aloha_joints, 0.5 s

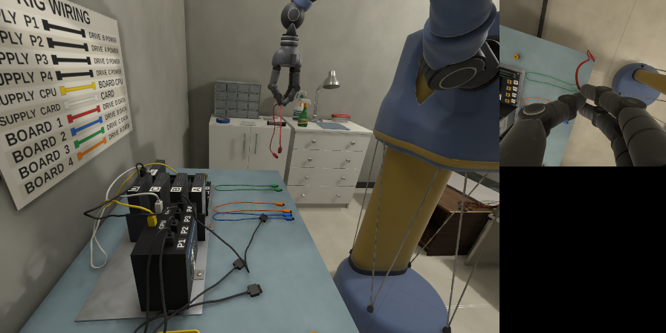R joints 138 39 53 131 67 27 -24, -70 -715 1127, 0 0 -100, -27 96 0, 0, tips 0 -7 177, 15 6 178, -15 4 178. Torso joints 684. Base. Camera 787 -902 1231, -91 9 -41, 7 100 7
[2.401, 0.683, 0.927, 2.292, 1.167, 0.463, -0.416, 0.00, 0.000, -0.007, 0.177, 0.015, 0.006, 0.178, -0.015, 0.004, 0.178, 0.684, 0.000, 0.000, 0.000]

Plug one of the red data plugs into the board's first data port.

[2.404, 0.688, 0.920, 2.291, 1.163, 0.470, -0.364, 0.00, 0.000, 0.007, 0.170, 0.015, -0.005, 0.173, -0.015, -0.006, 0.173, 0.684, 0.000, 0.000, 0.000]
